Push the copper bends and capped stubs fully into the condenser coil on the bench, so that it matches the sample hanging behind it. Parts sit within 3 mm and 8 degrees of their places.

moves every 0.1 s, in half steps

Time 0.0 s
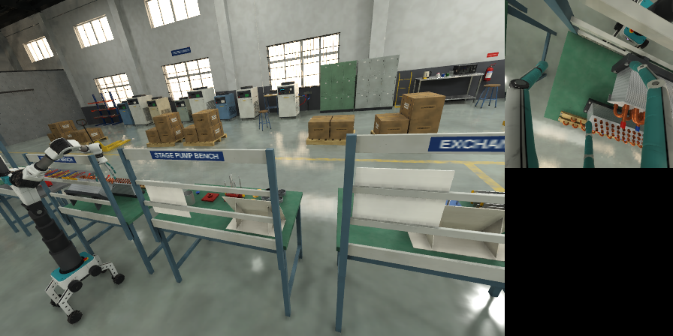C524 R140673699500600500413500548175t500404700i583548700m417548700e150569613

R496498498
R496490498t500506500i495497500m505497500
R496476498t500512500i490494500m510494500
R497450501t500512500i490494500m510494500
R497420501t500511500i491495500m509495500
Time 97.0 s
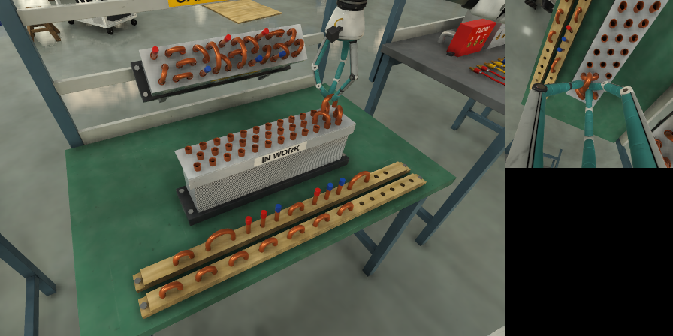C545 R551597418499600499454501589008t500480699i505503699m495503699e625531359

R429526576
R452542550
R476544524
R490534509e486510502
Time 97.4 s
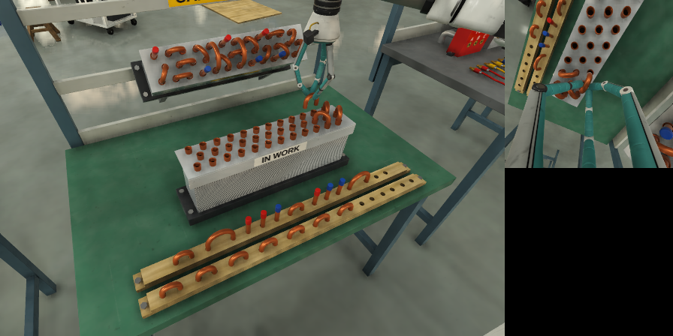C545 R543604426500600499454501589008t500480699i505503699m495503699e611534364

R498520501
hold
hold
hold
R499498496
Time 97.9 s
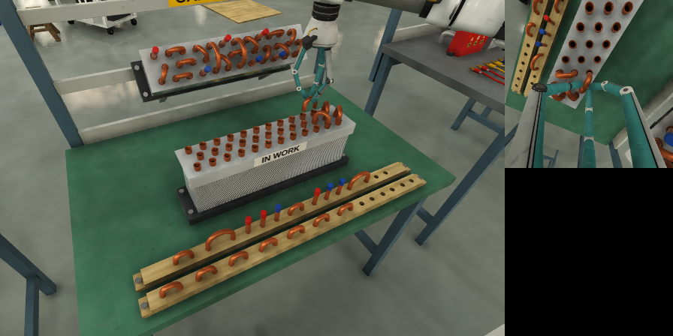C545 R543606427500600500454500589008t500480699i505503699m495503699e611535364

hold
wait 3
R499502496
R499506496500502500500
R499512496
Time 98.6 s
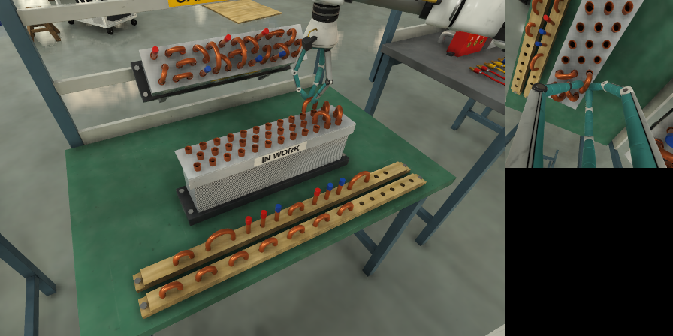C545 R543606427499600500454500589008t500480699i505503699m495503699e611535364

R499512498
R499512498
R499510498
R499512498
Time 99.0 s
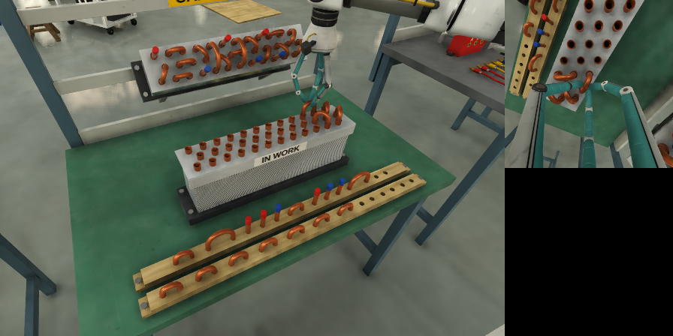C545 R543609427499600500455500589008t500480699i505503699m495503699e611536363

R499512496
R501510496
R501506496
hold
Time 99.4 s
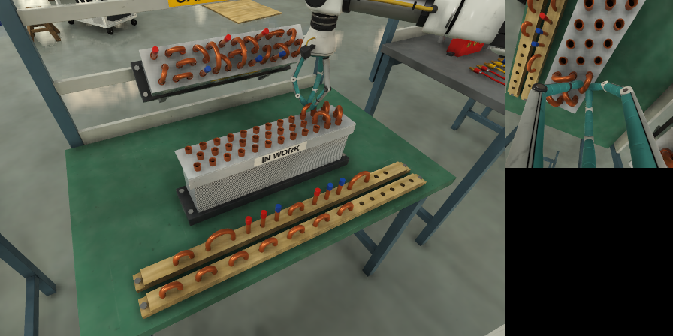C545 R543611427499600500455500589008t500480699i505503699m495503699e611537363

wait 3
Rt500502500i498499500m502499500
Rt500501500i499500500m501500500
Rt500499500i501500500m499500500
Rt500498500i501500500m499500500
Rt500498500i502501500m498501500
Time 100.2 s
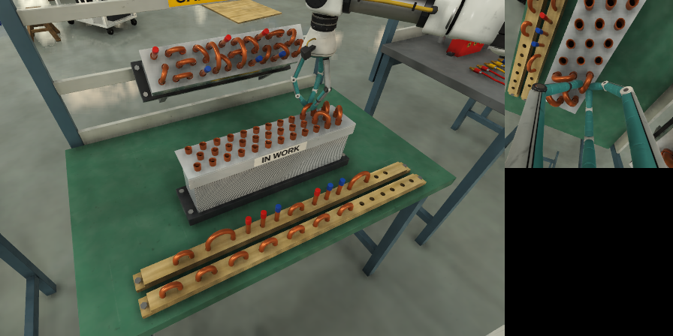C545 R543611427499600500455500589011t500479699i506504700m494504699e611537363

Rt500497500i502501500m498501500
Rt500497500i506503500m494504500
Rt500499500i509505500m491505500
Rt500501500
